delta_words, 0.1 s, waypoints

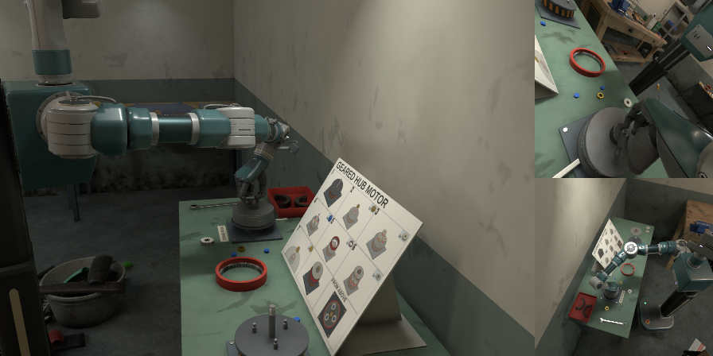R -41 494 1240, 1 100 0, -74 0 -68, 5, tips 17 32 106, 19 60 106, 7 43 70, -10 40 62, -21 39 56. Base. Camera 585, 0 32 95, 100 -1 0

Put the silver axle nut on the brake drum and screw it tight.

R right 1 down 2 tipaway 1 cw 40 close 5t502512495i501490495m500500496r500501496l500500497 B500500499
